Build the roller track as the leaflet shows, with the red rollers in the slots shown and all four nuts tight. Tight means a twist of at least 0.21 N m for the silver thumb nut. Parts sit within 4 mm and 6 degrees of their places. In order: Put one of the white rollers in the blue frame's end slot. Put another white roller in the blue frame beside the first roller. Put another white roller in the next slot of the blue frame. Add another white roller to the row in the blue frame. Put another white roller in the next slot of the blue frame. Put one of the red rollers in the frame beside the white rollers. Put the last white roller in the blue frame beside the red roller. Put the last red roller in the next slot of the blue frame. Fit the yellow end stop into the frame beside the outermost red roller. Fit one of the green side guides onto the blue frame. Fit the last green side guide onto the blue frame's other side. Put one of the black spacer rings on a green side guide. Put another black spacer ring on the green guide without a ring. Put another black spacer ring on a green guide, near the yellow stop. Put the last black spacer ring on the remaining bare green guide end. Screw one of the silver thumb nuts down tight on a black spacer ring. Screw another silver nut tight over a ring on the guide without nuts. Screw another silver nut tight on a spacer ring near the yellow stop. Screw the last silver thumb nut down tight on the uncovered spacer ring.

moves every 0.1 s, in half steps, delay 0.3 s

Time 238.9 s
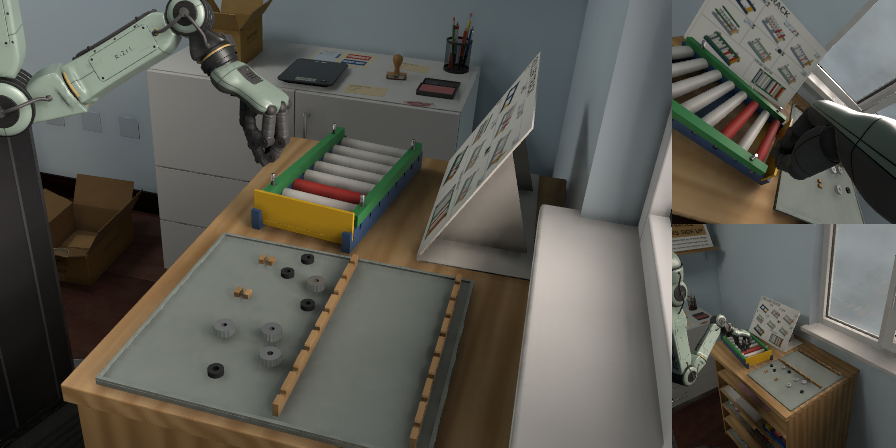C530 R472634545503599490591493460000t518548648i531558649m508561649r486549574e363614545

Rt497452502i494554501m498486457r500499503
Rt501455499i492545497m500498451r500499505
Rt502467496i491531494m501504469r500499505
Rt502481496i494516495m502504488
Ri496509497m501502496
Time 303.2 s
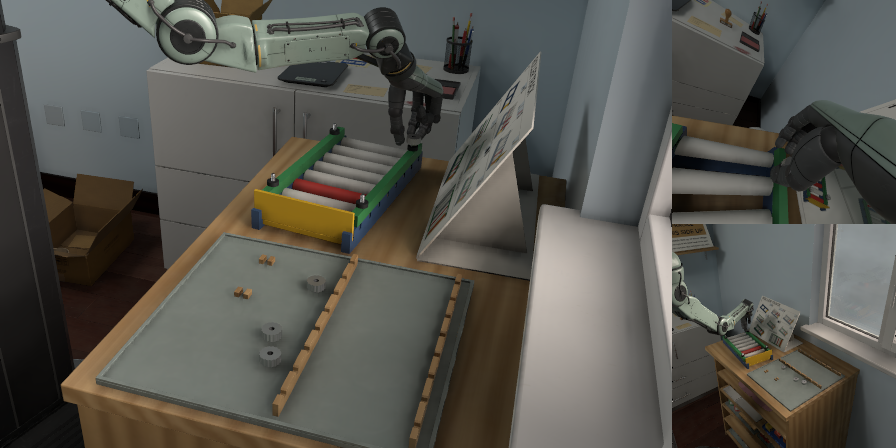C530 R538645601500600500572500570026t522534649i531579650m508580650r487548579e435587559

R547504460m499487497
R550504484m500489497
R533502515i497490498m500498499
R511498543i499497499m500501500
R483498554m500503501
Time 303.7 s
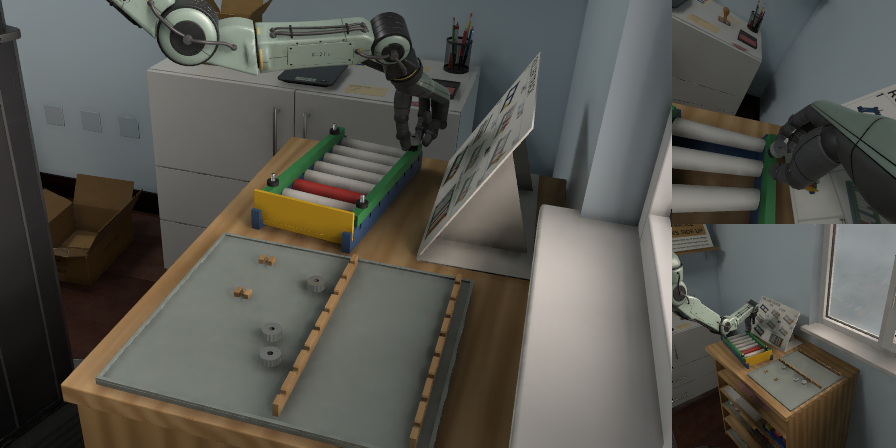C530 R546645592500600500571500570029t520533648i532584651m508578650r487548579e444579556

R463498551i500501500
R446500534t508505500
R444500516t513512500
R465502486t507511499
R489502457t501502500
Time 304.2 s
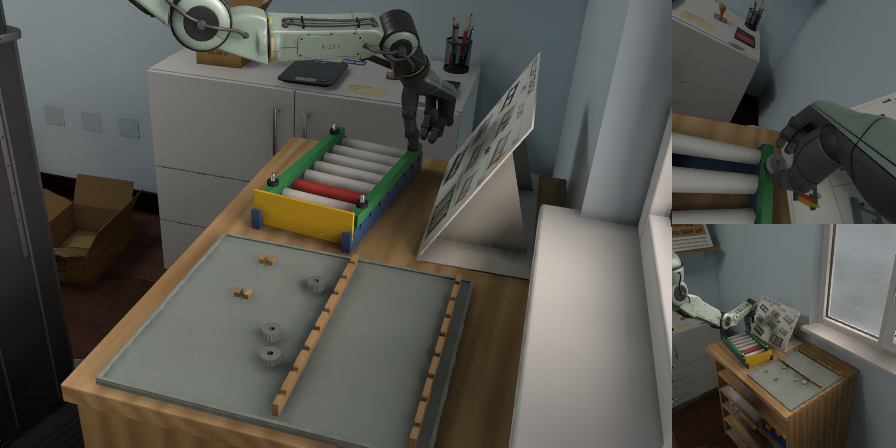C530 R544645600500600500572501570037t511523649i530578650m508579650r487548579e440583560

R517500444t498499500
R538502443m499494498
R547504460m498487497
R548504483m499489497
R533500514i499491499m500498500
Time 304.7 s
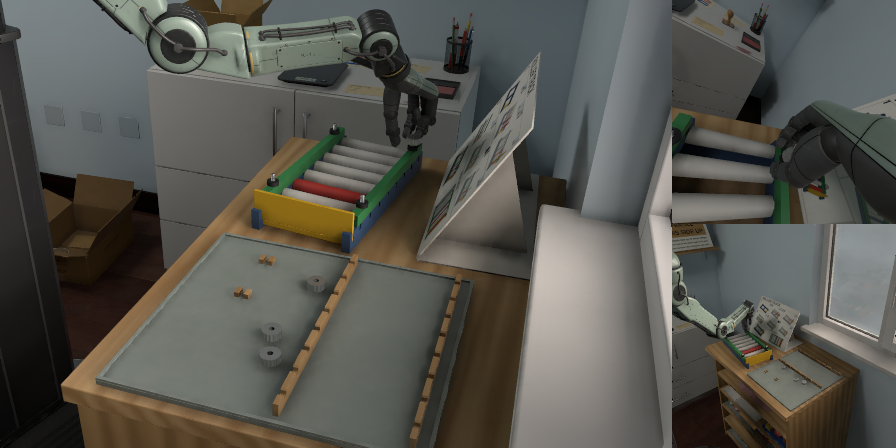C530 R540645595500600501571499570032t520534649i531582650m509589652r487548579e438585556

R511498543m500502500
R483498554i501500500
R463500551i500501500m500502500
R448502535t509505500
R444500516t514511499
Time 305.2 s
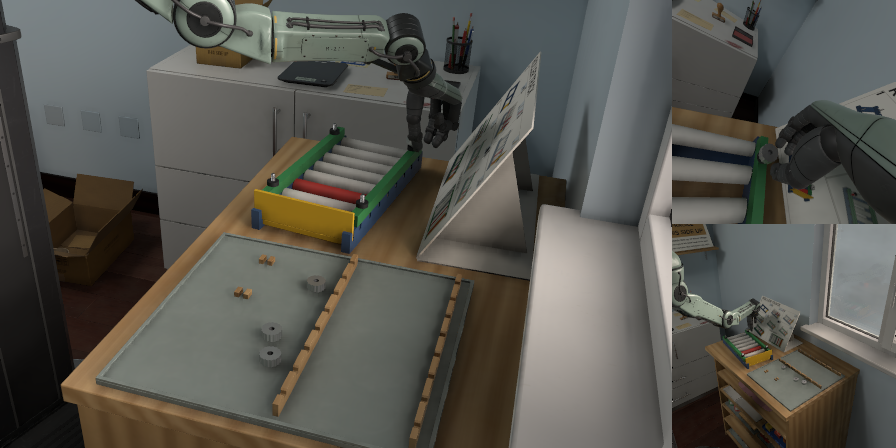C530 R548645598500600500572501570030t512529649i531578650m508579649r487548579e445577559

R463500485t509511498
R487502456t501502500
R517500444t498499500
R539504441t497498501m499494499
R550506459m499487497
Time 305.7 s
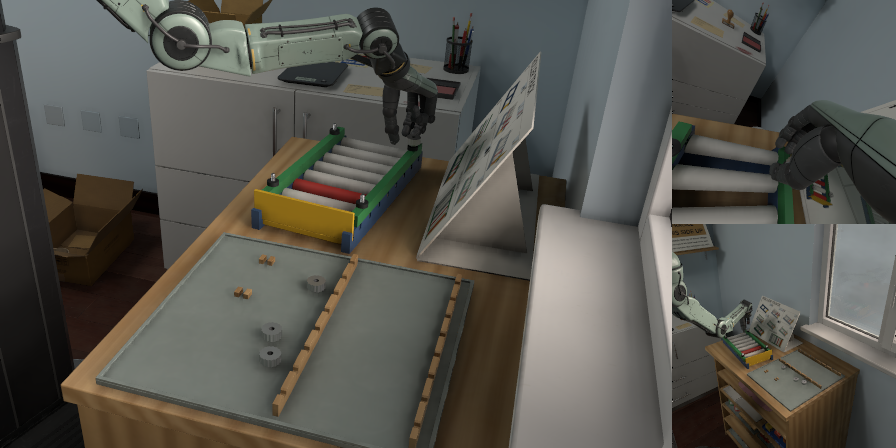C530 R537645600500600500572500570026t523535648i531579650m508581650r487548579e434588558

R549504485m499489497
R533500515i498490498m500498499
R512496541i499497500m500501501
R484498552i500500501m500503501
R463500551i500501501
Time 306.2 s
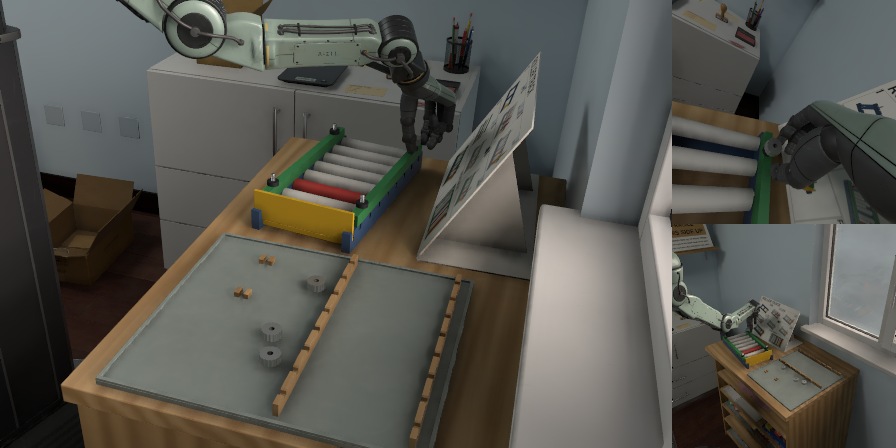C530 R548646593499600500572500570026t520533649i531579650m508577649r487548579e446577557

R448500535m500501500
R444500516t513512499i500500499
R464502483t508511498
R487502456t501502499
R517500444t498499500
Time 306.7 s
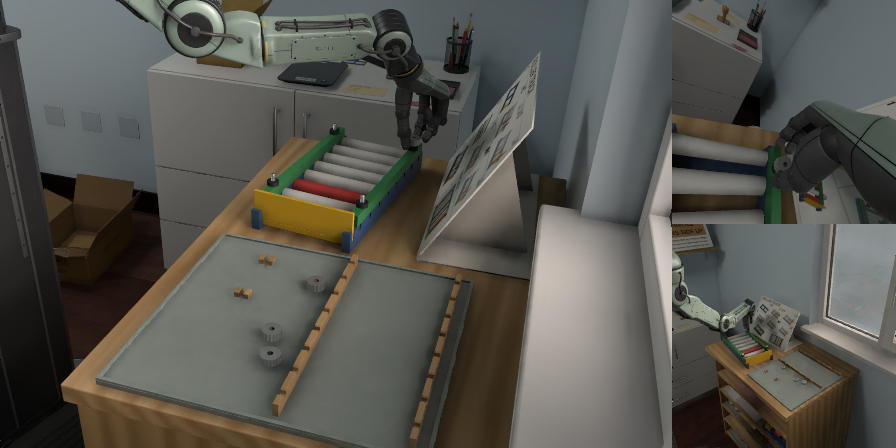C530 R541645602500600500572500570031t518529649i530579651m508579650r487548579e437586560

R539504441
R547504460m499487497
R549504481m499489497
R531500490i498490498m500498499
R510496498i499497500m500502501
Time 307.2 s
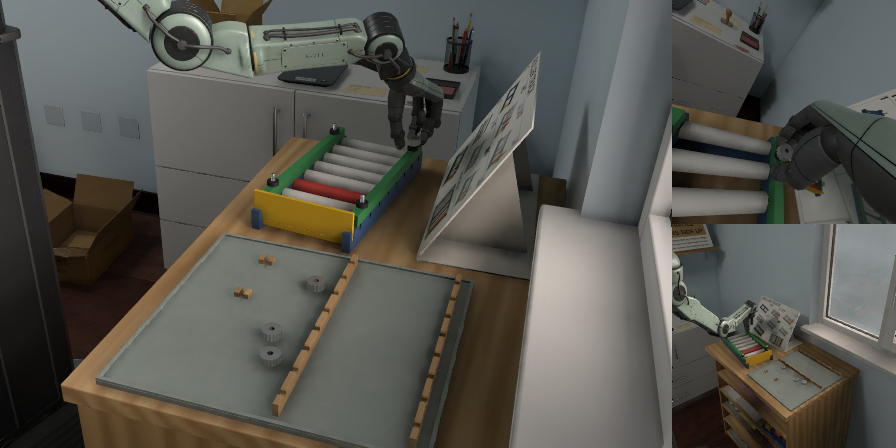C530 R544645593500600500571500570031t520533648i532587651m508580650r487548579e441582556

hold
R497500505i500501500
R499500506i501501500
R503500521
R503500541
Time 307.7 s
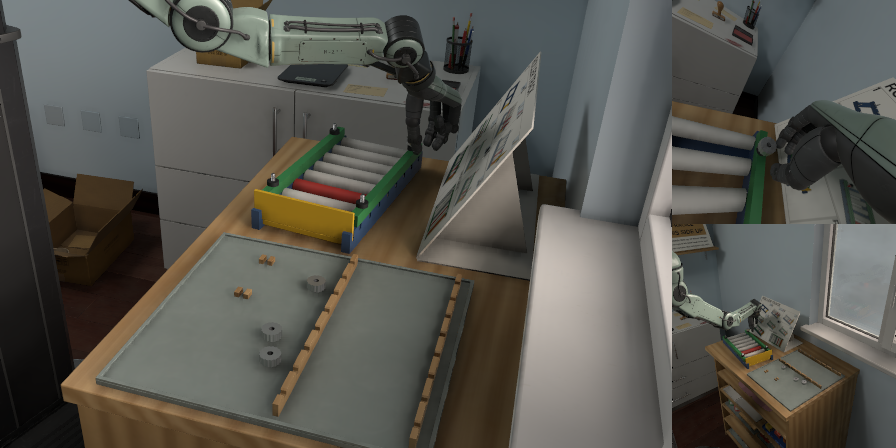C530 R548645591500600500572500570026t519533648i530578650m508579650r487548579e445578556

R485500550
R462500548
R447502533t509506500
R446502516t514513500
R466500484t508511499
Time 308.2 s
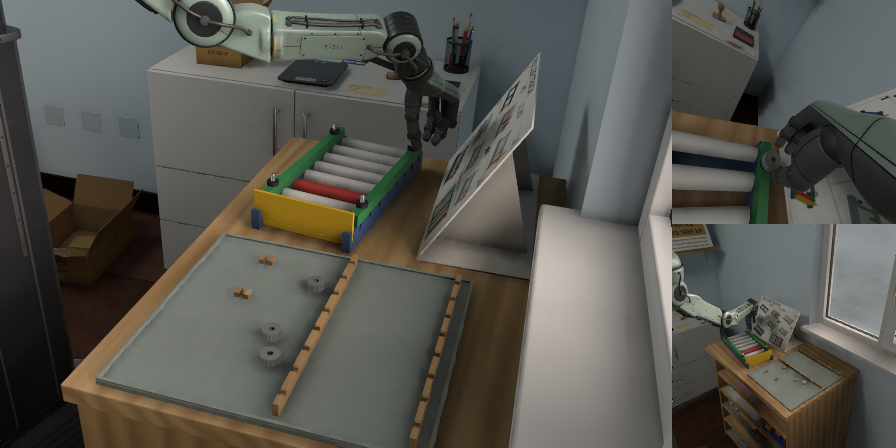C530 R547645599500600499572500570035t509525648i531579650m508579650r487548579e443580560

R488502455t501502500
R516502443t498499500
R538504443t497498500m499494498
R547506460m499487496
R550504484m499489496
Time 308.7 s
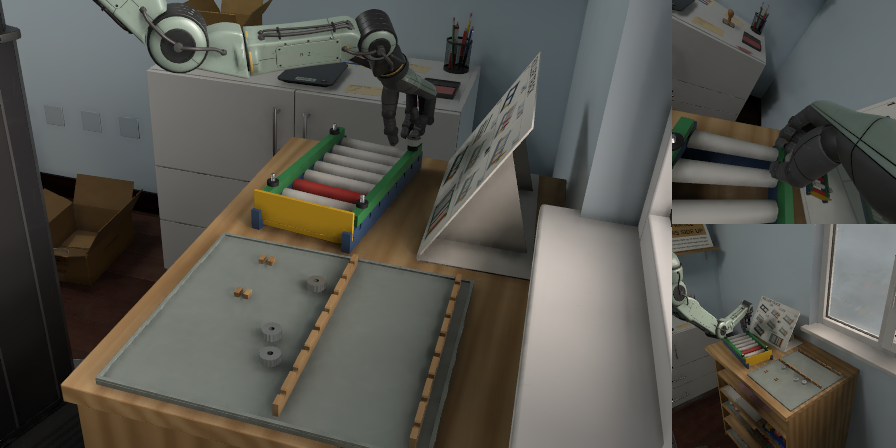C530 R538645598501600500571499570029t522535648i531579650m509588652r487548579e436587557

R533500514i497490498m500498499
R512498541i499496499m500502501
R484498552i500499500
R463498551t501500500i500502500
R446502534
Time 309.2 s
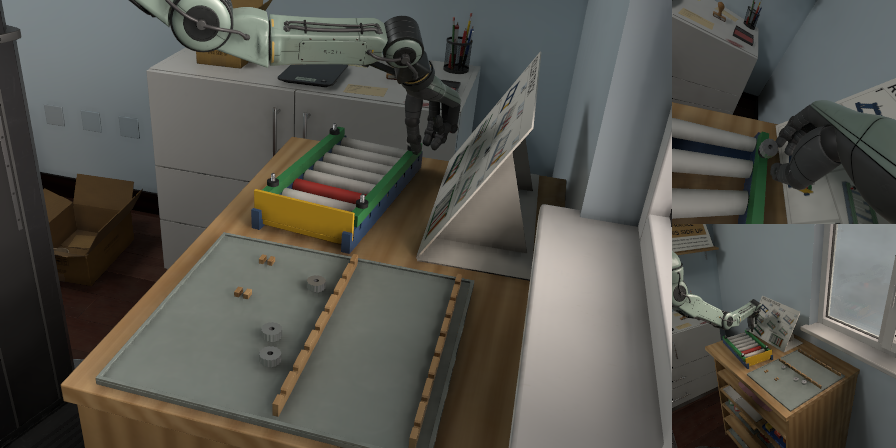C530 R549646594499600500572500570025t519534648i530578650m508577648r487548579e447576558

R444500516t514511500i500501500
R465500486500500500500t508511499
R489502457t501503500
R517502444t498499500
R539504441
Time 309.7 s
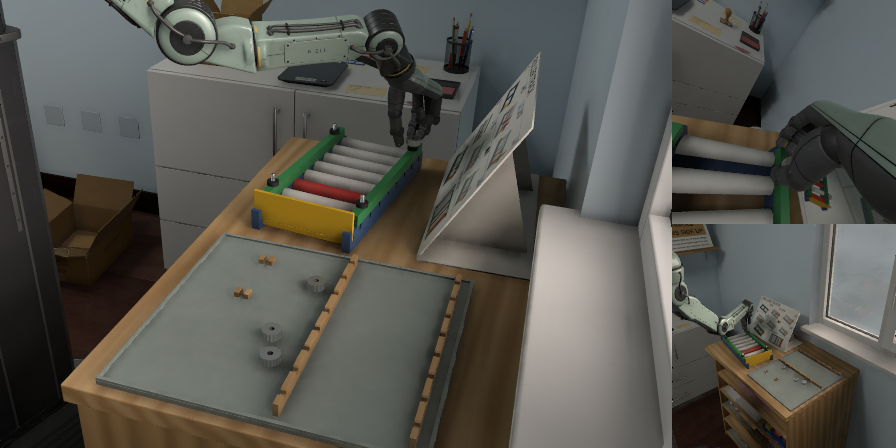C530 R537646601500600500572500570026t521534649i531579650m508579650r487548579e435588559

R548504459m499488497
R547504485m499489497
R533500515i498490499m500498500
R512498541i499497500m500501501
R484498552m500503501
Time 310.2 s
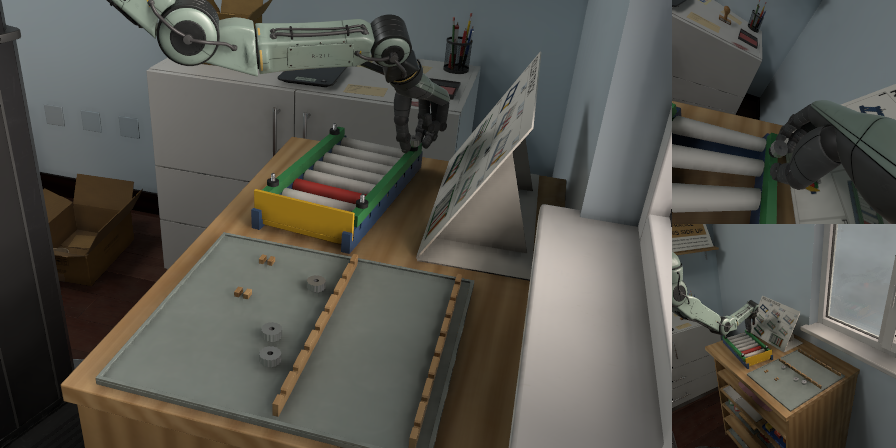C530 R546646592500600500571500570029t520533649i531584650m508579649r487548579e444579556

R463500551i500501500
R448502535t508506500
R447500515t513513500
R466500484t508511499
R487502456t501502500
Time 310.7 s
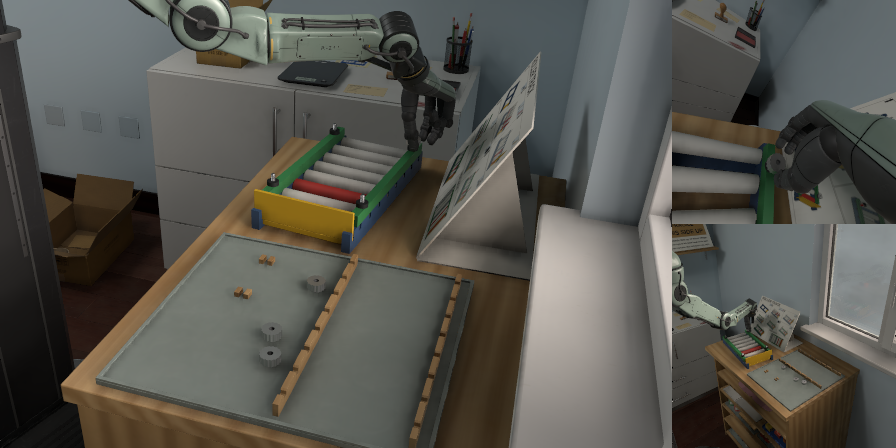C530 R544646600500600499572501570038t511522649i530578650m508579650r487548579e440583560

R516502443t498499500
R539502441t497498500m499494498
R547504460m499487497
R549504481m500489497
R530500492i499490498m500498500
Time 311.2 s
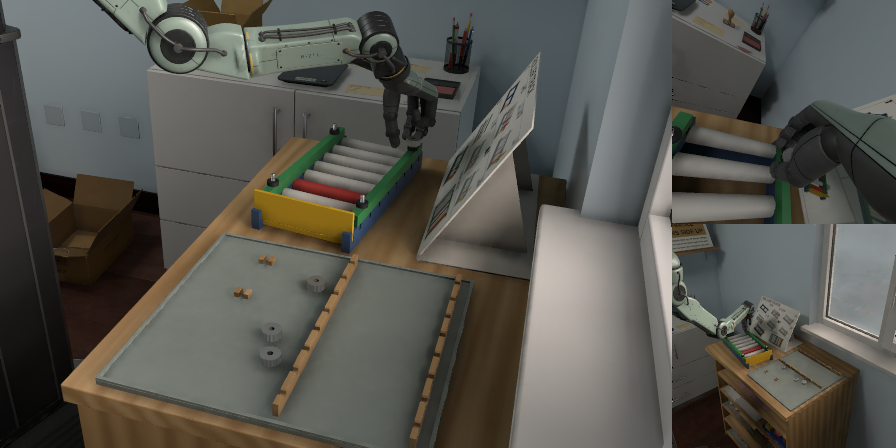C530 R541645594500600500571500571033t520534649i532586651m508586652r487548579e438585556

Ri500497499m500502500
R499498502m500503501
R498500504i500501500
R501500507
R504500524
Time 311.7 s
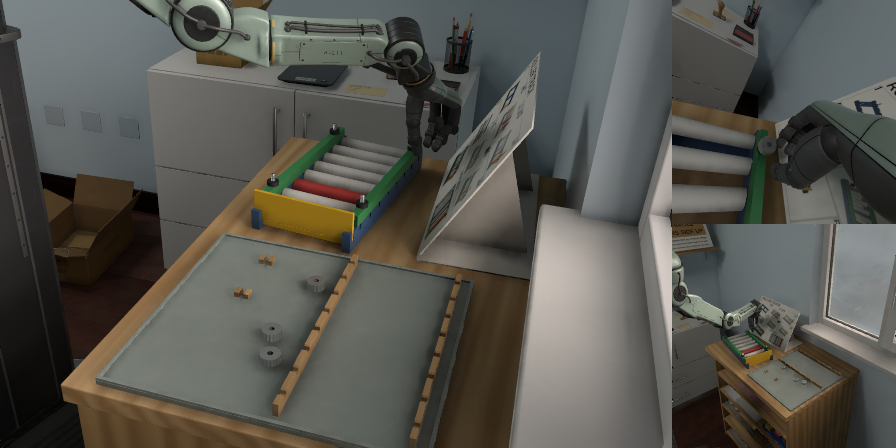C530 R548646591500600500572500570025t519534649i531578649m508578649r487548579e446577556

R502500543
R483500550
R463500546
R447502533t510506500
R444500516t515512500
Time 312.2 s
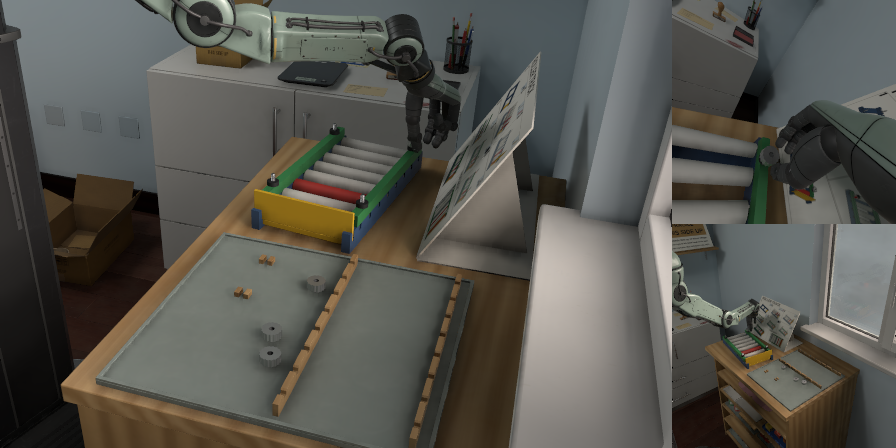C530 R548646597500600499572500570031t514529649i531578649m508579650r487548579e445577559

R465500486t510512499
R487502456t501502500
R517502441t498499500
R539504441t497497500m499494498
R549504461t498498500m498487497
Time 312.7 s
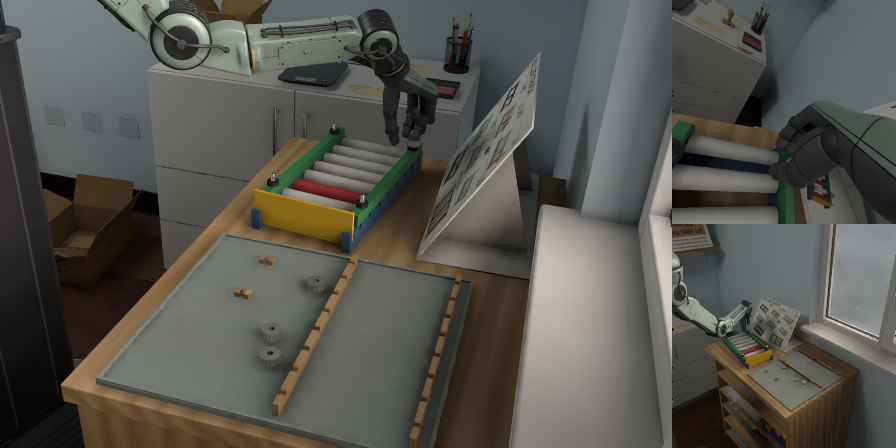C530 R537646599500600500571500570027t523536649i531579649m509584651r487548579e434588558

R550504484m499489497
R533500514i498490499m500498500
R511498543i499497500m500501500
R484498552i500500501m500502501
R461498550i500502500m500502500
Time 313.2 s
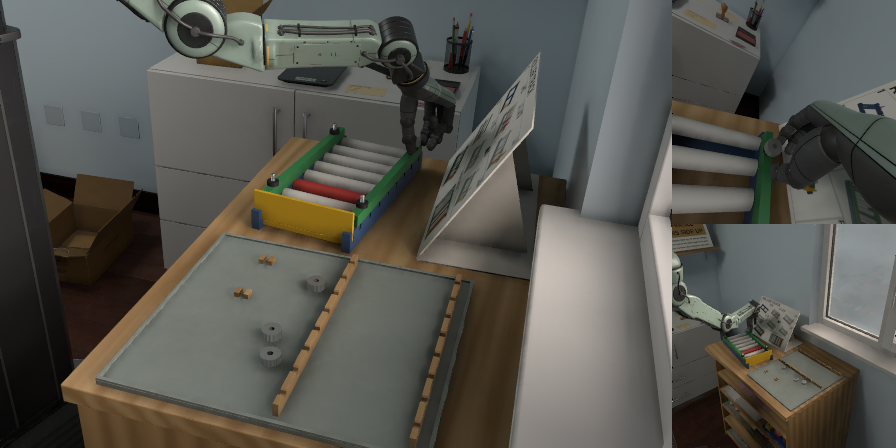C530 R548646592499600500571500570026t520533649i531579650m508577649r487548579e446576557

R446500534t508505500
R446500516t514512500
R465500486t510512498
R487502456t501503499
R516502443t498499500
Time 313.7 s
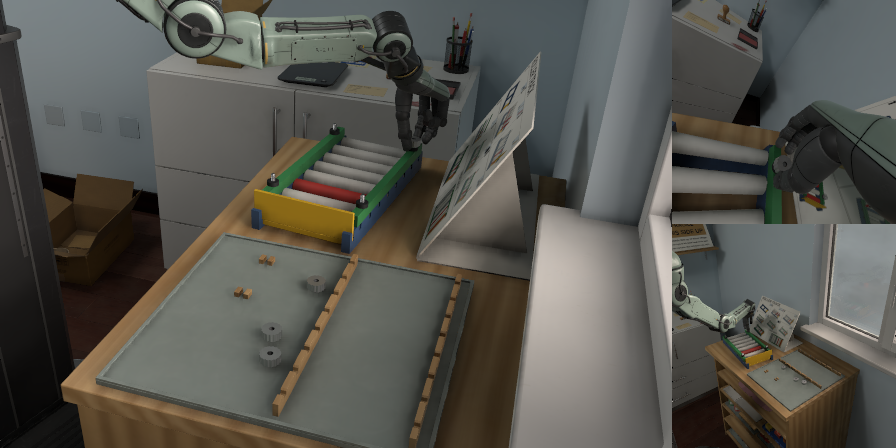C530 R541646602500600500571500570031t518529649i530579650m508579650r487548579e437586560

R539502441t497497501m499494499
R551502458m498487497
R553500481t499498500i498496499
R537500511i498492499m500498499
R512498541m500502501
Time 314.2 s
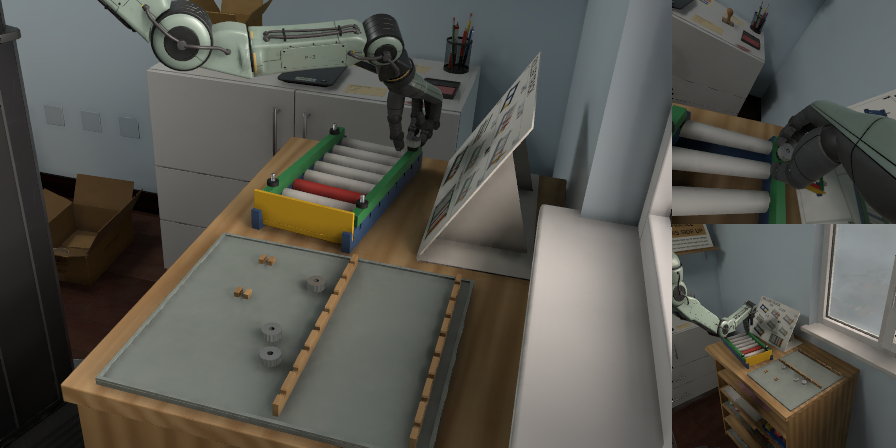C530 R542646594500600500571500571033t520534649i533587651m508584651r487548579e441582556

R483498554t500499500i500499500m500503501
R464498547i500501500
R467500513t508504500
R479500483i500498500m500498500
R492498479t506506500i500495500m500494500
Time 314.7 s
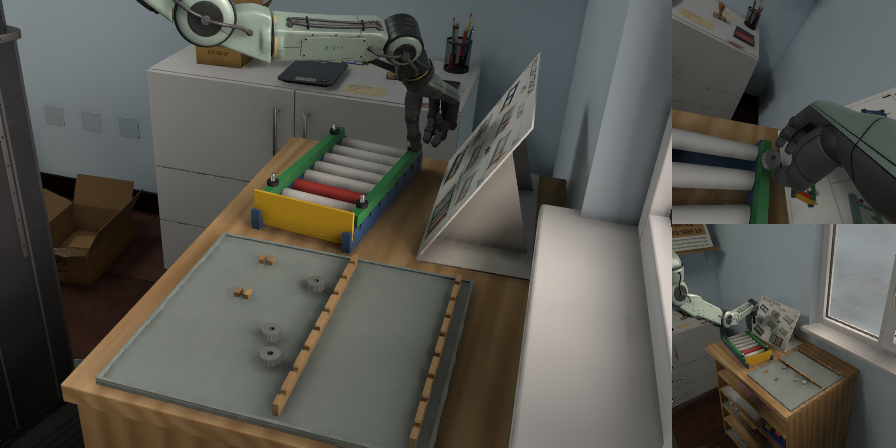C530 R547646599500600499572501570035t510525649i530579650m508580650r487548579e443579559

Ri500495500
R503500495t500501500i500499500m500499500
Rt500509498i500498499m500497498r500500499
R500500496t501519495i499493497m500493496r500500497
Rt502527491i498488496m500487494r500500496
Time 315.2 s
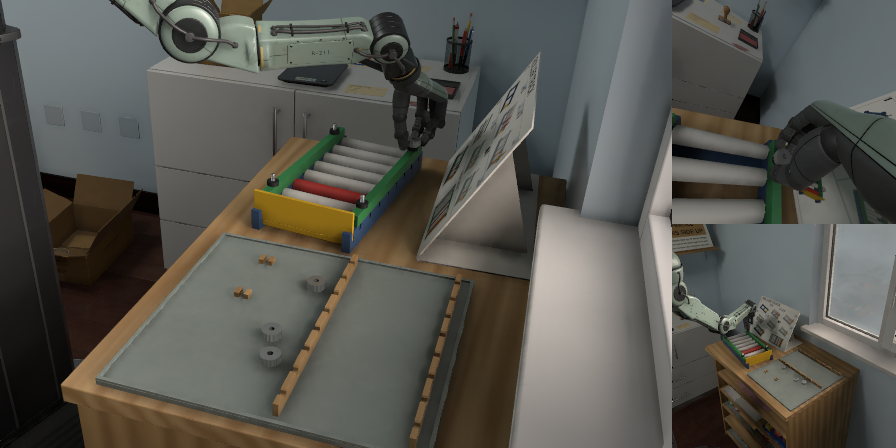C530 R543646597500600500571500570027t520530649i531576650m508577651r487548579e440583558

Rt502527491i498487496m499486494
R501498498500504500500t502527491i498486496m499485494r500500497
R501498498500526500500r500500497
R501498498500548500500r500500497
R501498498500556500500m500487495r500501497
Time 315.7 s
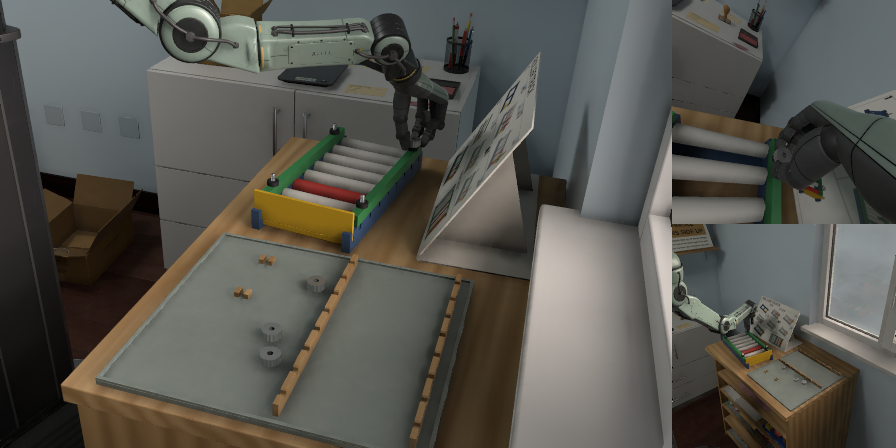C530 R543646597500600500572500570020t520536648i531575649m508576649r487548576e440583558

R501498498498556499500t505525492i497488496r500501497
R502498496498556499500t507524492r500501497
R502498496498556499500t508522493i498490496m499488495r500501497
R499498497498558499500t508521494i498490497
R499498497498560499500t509520494i498491497m499489495r500502498
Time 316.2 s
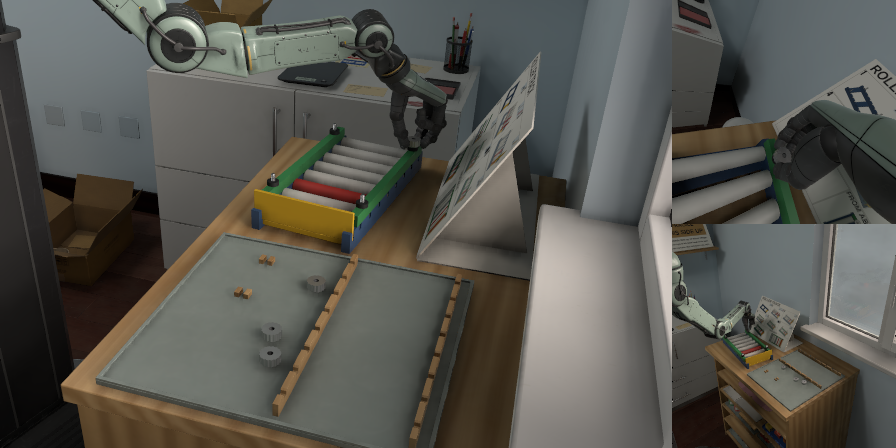C530 R543646597499600500595500531019t516536648i531574649m508576650r487549571e432590562

R499498497500560500500t510520494
R500498500500558500500t511519494m500491496
R499498506498538499500t511519494i497488496m500494498
R499498506497516501500t512520494m500496499
R499498506499504502500
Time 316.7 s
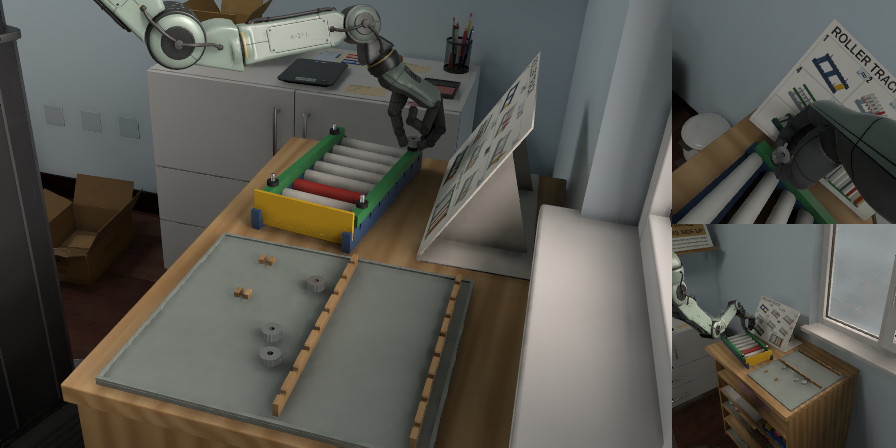C530 R543646596500600501597500476018t515536648i531575650m508572648r487552567e432588570

R499498506t515520494m500495498
Rt513517495i498489496m500496498
Rt506507499i499495499m500498500
Rt500499500i499500500m500501500
Ri499501500
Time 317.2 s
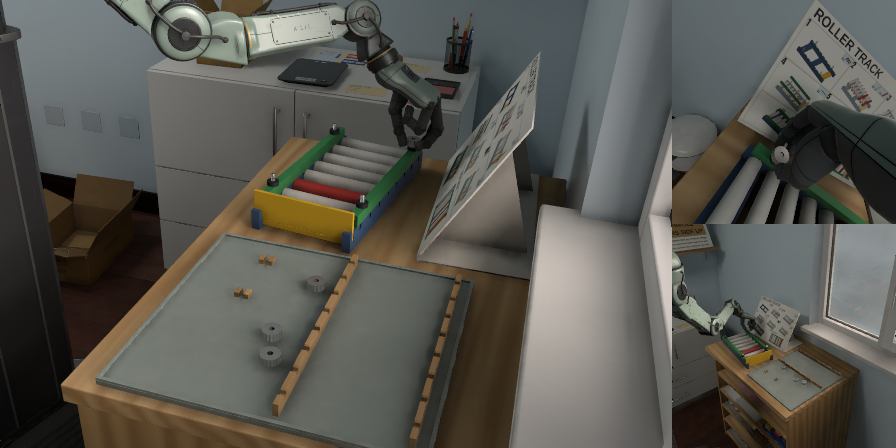C530 R543646596500600500594500465018t513537647i531575650m508572648r487552567e433587571

Rt501499500i500501500
Rm500501500
R500500504t501498500i500502500m500502500
Rt502495500i500505500m500506500r500499502
R499500502t505495501i499505500m500507501r500498506
Rt506497501i499503500m501506501r500499506
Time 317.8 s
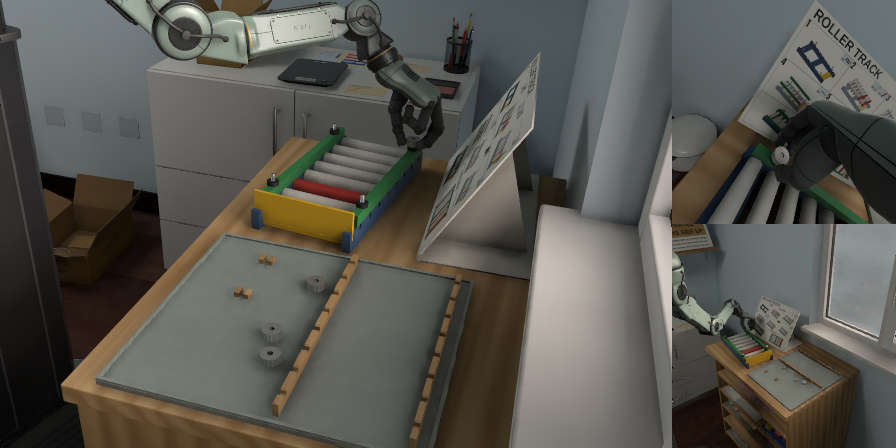C530 R543646596500600500593500464023t512534648i532578650m508575649r487552567e433586572

Rr500499507
R498482495t502498500i500502500m500503500r500499506
R494458488500498500500r500498505
R484458464500492500500r500499503
R469474435500486500500
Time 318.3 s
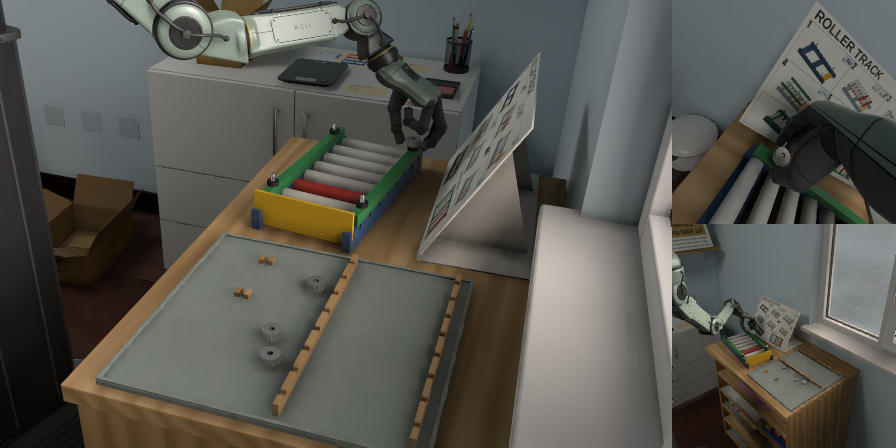C530 R543645597500600500594500465034t519529648i530583650m508583650r487550575e433586571

R461486413500484500500r500500501
R457492403500482500500
R457498400500480500500
R456502402501480503500
R456502402499480502500
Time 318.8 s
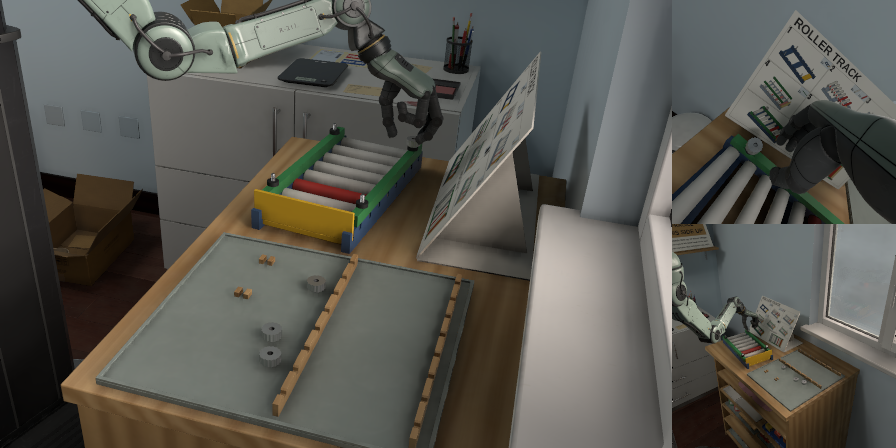C530 R536637581501600500597499475038t519527648i531584650m508585650r487548579e422597560

R457500400500480500500
R457500400500482500500
R457500400499482502500
R457502400499480502500
R457502400499480502500
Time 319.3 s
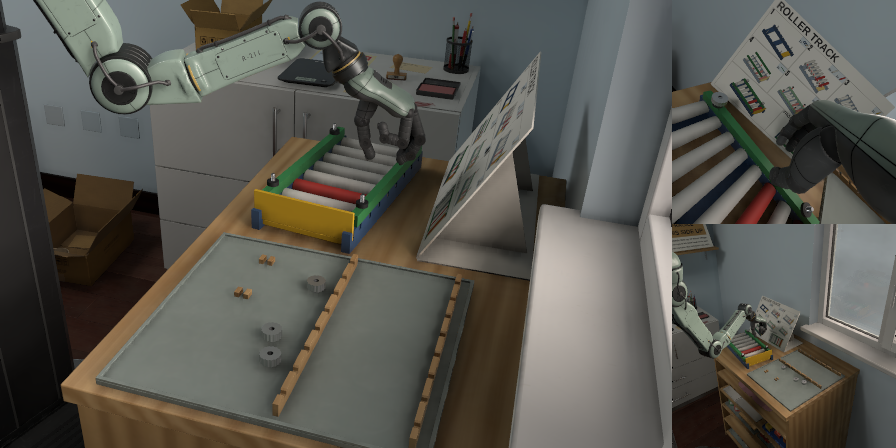C530 R524637553501600500600499494038t519527648i531584650m508585650r487548580e409605546

R457502400500482500500
R457500400500482500500
R457500400499482502500
R456500402499482502500
R456500402499480502500
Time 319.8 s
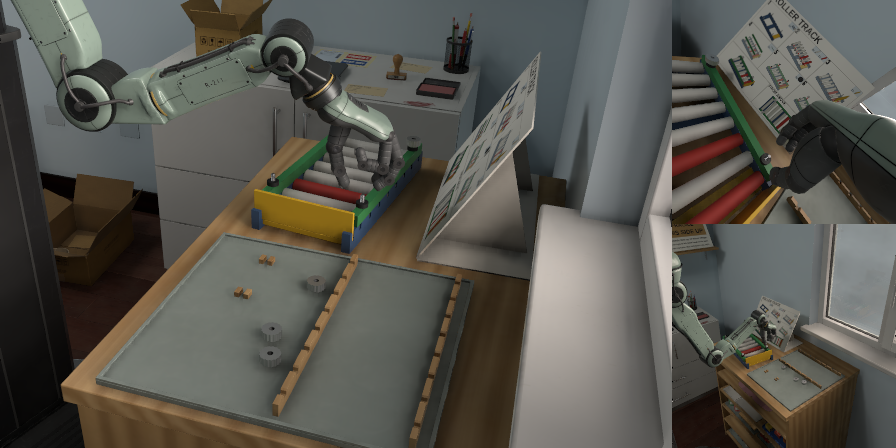C530 R510637523502600500599498515038t519527648i531584650m508585650r487548580e402607536

R458500401499480502500
R458500401500482500500
R457500400500482500500
R457500400499482502500
R456500402499482502500
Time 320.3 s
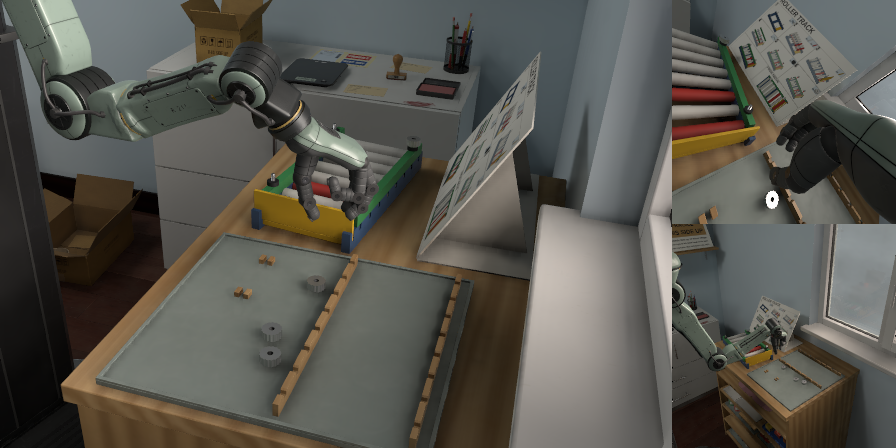C530 R498637495502600500594498533038t519527648i531584650m508585650r487548580e401606524

R457504403499480502500
R457512403499480502500
R461530413500484500500
R471554431500488500500
R481564456499492502500
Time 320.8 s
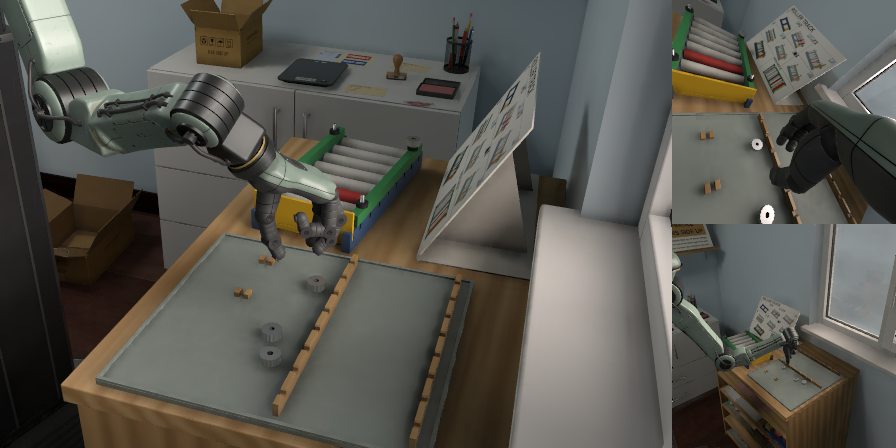C530 R487638470502600501587498549038t519527648i531584650m508585650r487548580e403600508

R492560483
R500540500
R500518504
hold
hold
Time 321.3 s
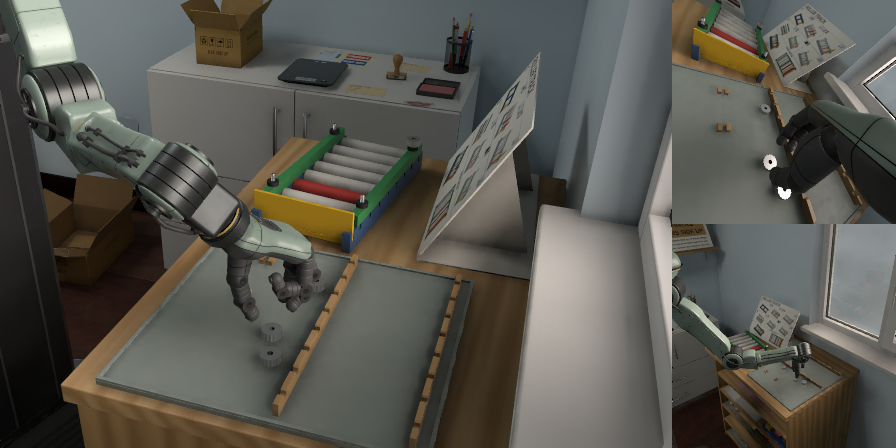C530 R481652457501600502583498556038t519527648i531584650m508585650r487548580e404596501

hold
hold
R502506501
R502514501
R502518501
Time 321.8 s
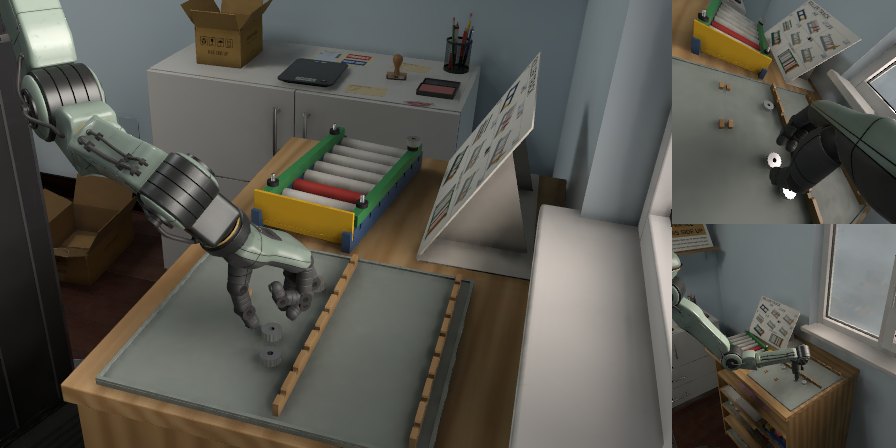C530 R481653457501600501583498556038t519527648i531584650m508585650r487548580e404597502

R500520500
R500522500
R500520500
R500512500
hold
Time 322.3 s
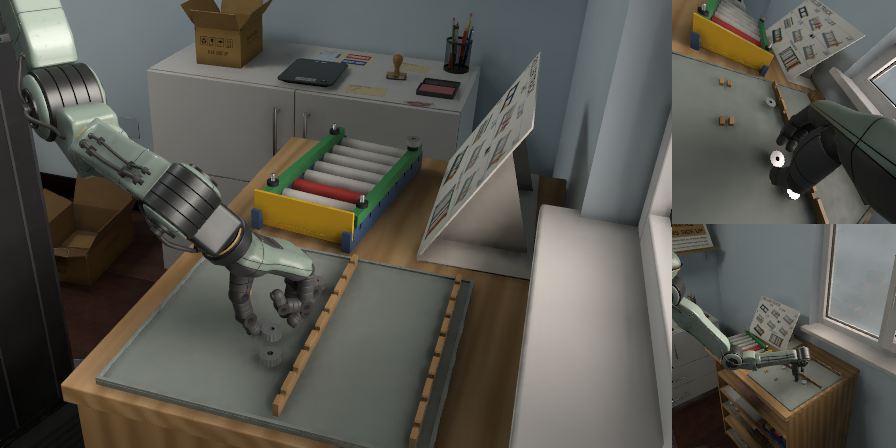C530 R481659457501600501583498556038t519527648i531584650m508585650r487548580e404596502

hold
Rt501501500i500497499m500499500
Rt501504500i500494499m500495500
Rt500508500i500491500m500492500
R500502500t500510500i500492500m500490500
Rt500505500i500497500m500495500
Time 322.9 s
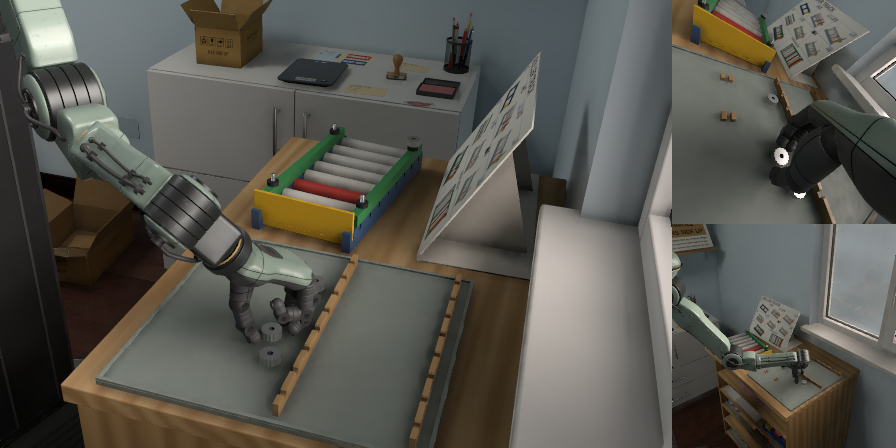C530 R481660457501600501583498556036t519528648i531583650m508584650r487548580e404596502

Rt500499500m500501500
Rt501506498i499496499m500498498r500500499
Rt502513496i499493498m500494497r500500496
Rt502518495i499491497m500492497
Rr500500496
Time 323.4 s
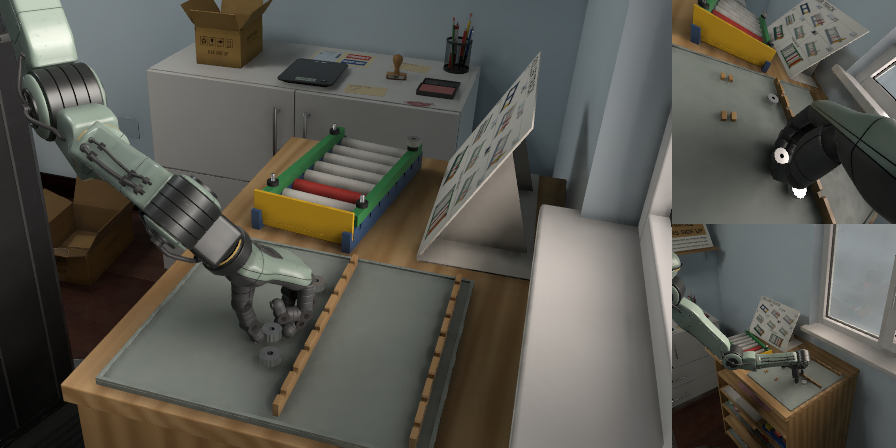C530 R481660457501600501583498556023t519534648i531576650m508577649r487548580e404596502

Ri498490498m500492498r500500497
Rr500500497
Rr500501497
R500498500r500501497
R498486499
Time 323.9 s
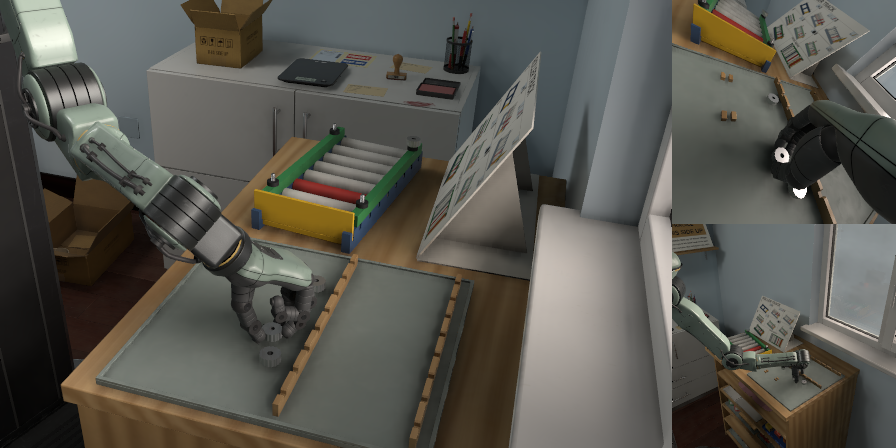C530 R481660457501600501583498556021t519535648i531575650m508575649r487548574e404596502

R498472499i499491497r500501497
R500462500
R501452503
R501432507500498500500r500501498
R505418518
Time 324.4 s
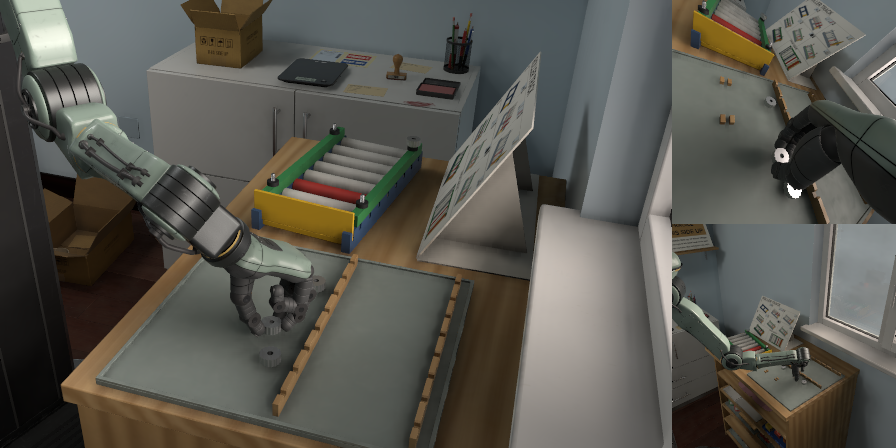C530 R481655457501600501583498555020t519535648i531575650m508575650r487550569e403597502

R509428551502494501500
R512450583502490501500
R513472599502488501500
R513486603502488501500
R514496606502486501500
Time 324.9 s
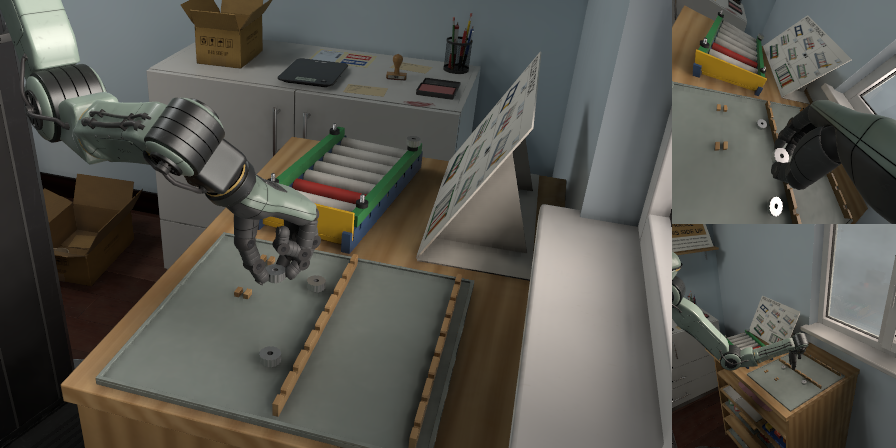C530 R483637468502600501581498559020t519535648i531575650m508575650r487551567e404599507

R514500606502486501500
R514502606502488501500
R516502607502488501500
R515500609503486499500
R513500608503486499500
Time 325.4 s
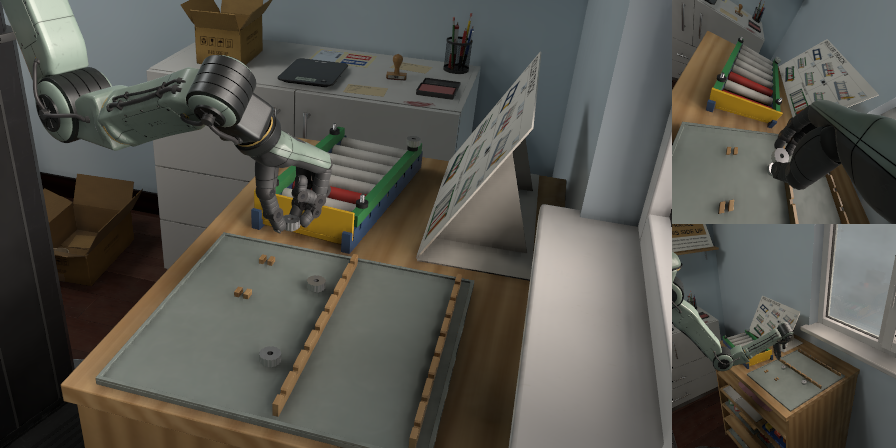C530 R487635497501600501573499569020t519535648i531575650m508575650r487551567e402605521

R514500606503488499500
R514500606503488499500
R514500606502488501500
R515500604502488501500
R515500604503486499500
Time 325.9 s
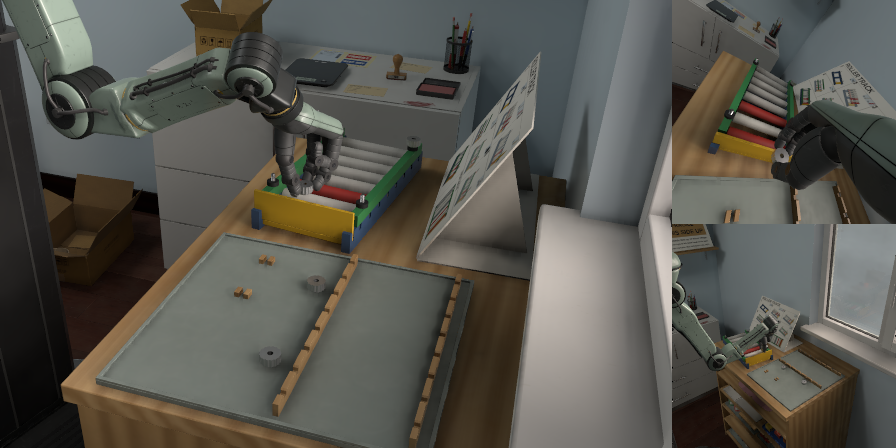C530 R491635527501600501564498577020t519535648i531575650m508575650r487551567e401607532

R514500606503486499500
R514500606503488499500
R514500606501488498500
R515500604501488498500
R517500605503488499500
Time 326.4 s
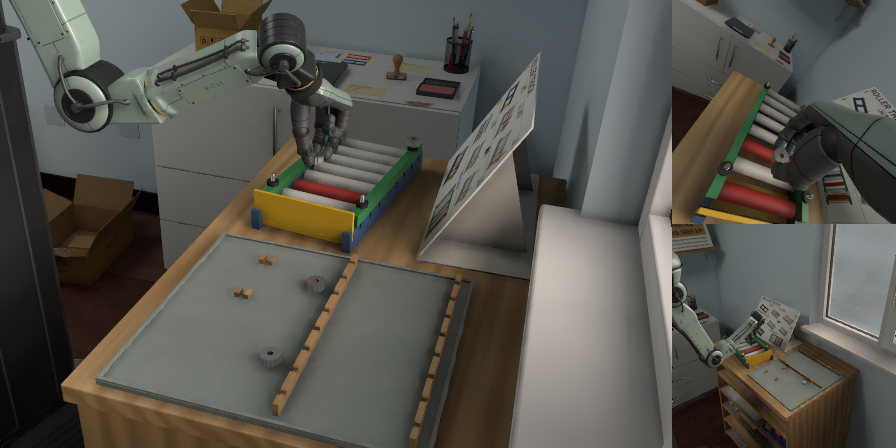C530 R495635560500600502553499585020t519535648i531575650m508575650r487551567e403607540

R517500605503488499500
R515500604503488499500
R514498606503486499500
R514500606503486499500
R517504605503488499500
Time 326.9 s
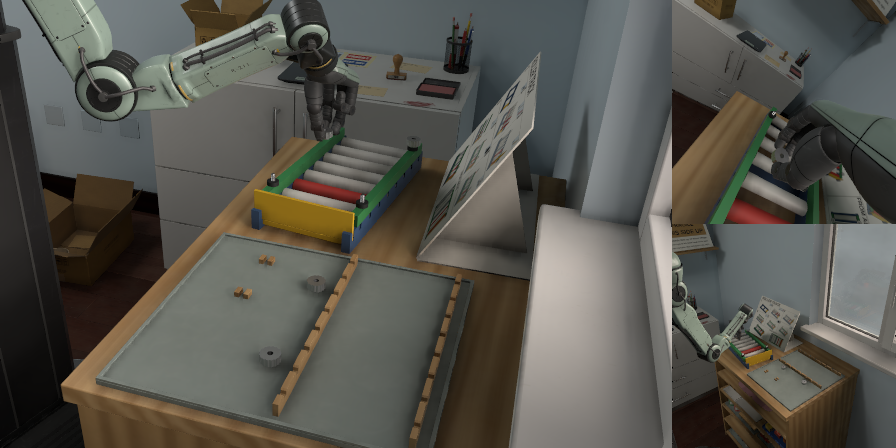C530 R499635587500600502543498590020t519535648i531575650m508575650r487551567e409605549

R516510598501490498500
R510520567501492498500
R506526534
R504518511
R501506503
